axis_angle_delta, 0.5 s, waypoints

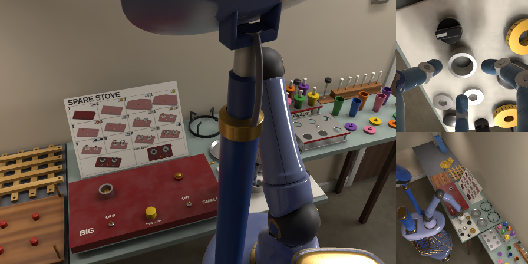R 427 9 77, 0 1 -100, 89 -45 0, 57, tips 0 -36 147, 31 18 147, -32 18 147. Base. Camera -416 198 948, 78 2 -63, 2 -100 -1

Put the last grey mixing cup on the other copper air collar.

position: 0.0 0.0 -4.3; rotation: -0.54 0.84 0.03 0.2; gripper: 4.7; thumb: 0.0 0.6 0.0; index: -0.5 -0.3 -0.1; middle: 0.4 -0.2 0.0
